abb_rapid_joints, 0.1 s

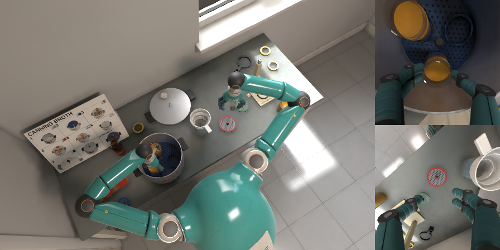R joints 135 107 -76 121 119 -105 -3, 376 -341 213, 0 0 -100, 63 78 0, 58, tips 0 -38 146, 12 37 147, -12 37 147. L joints 138 72 -91 129 -70 80 -74, 391 134 105, 0 0 -100, -91 -41 0, 51, tips 0 35 145, 12 -33 146, -12 -34 146. Torso joints 350. Base. Camera -39 151 1424, 35 -20 -92, -59 -81 -5
T_ROB_R: MoveAbsJ [135.2,107.3,-75.6,121.2,118.6,-105.3,-3.2], vmax, fine, tool0;
T_ROB_R: g_MoveTo 58.1;
T_ROB_R: Set_thumb [0.0,-38.3,145.8];
T_ROB_R: Set_index [11.5,36.7,146.5];
T_ROB_R: Set_middle [-11.5,36.9,146.8];
T_ROB_L: MoveAbsJ [138.1,72.3,-91.1,128.6,-69.6,79.6,-73.7], vmax, fine, tool0;
T_ROB_L: g_MoveTo 51.4;
T_ROB_L: Set_thumb [0.0,34.6,145.3];
T_ROB_L: Set_index [11.5,-33.2,146.4];
T_ROB_L: Set_middle [-11.5,-34.4,146.5];
Set_torso [350.5];
Set_base [0.0,0.0,0.0];

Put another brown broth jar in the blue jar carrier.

T_ROB_R: MoveAbsJ [133.3,115.2,-75.2,121.0,117.3,-107.4,-9.1], vmax, fine, tool0;
T_ROB_R: g_MoveTo 70.2;
T_ROB_R: Set_thumb [0.0,-44.1,145.7];
T_ROB_R: Set_index [11.5,43.5,146.3];
T_ROB_R: Set_middle [-11.5,43.2,146.6];
T_ROB_L: MoveAbsJ [138.4,72.4,-90.9,128.4,-69.2,79.9,-73.8], vmax, fine, tool0;
T_ROB_L: g_MoveTo 55.7;
T_ROB_L: Set_thumb [0.0,37.6,145.3];
T_ROB_L: Set_index [11.5,-36.2,146.4];
T_ROB_L: Set_middle [-11.5,-37.4,146.5];
